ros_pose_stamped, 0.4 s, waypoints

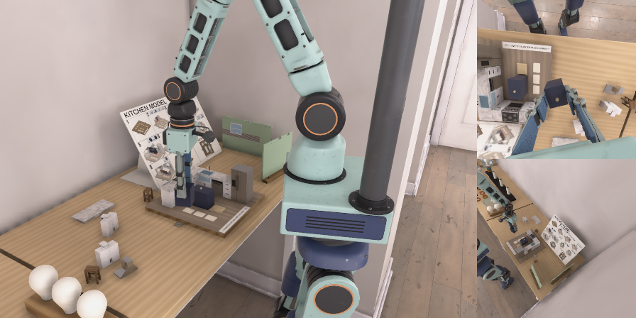R 378 -70 149, 2 0 -100, 1 100 0, 39. Base. Camera 92 839 662, 13 -90 -41, -99 -15 1
pose: {position: {x: 0.3785, y: -0.0699, z: 0.1486}, orientation: {x: 0.006, y: 1.000, z: -0.002, w: 0.011}}
gripper: {position: 0.0391}
base: {forward: 0.0000, left: 0.0000, turn_left: 0.000}

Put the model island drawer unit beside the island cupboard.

pose: {position: {x: 0.3030, y: -0.1599, z: 0.1557}, orientation: {x: 0.174, y: 0.985, z: -0.005, w: 0.002}}
gripper: {position: 0.0335}
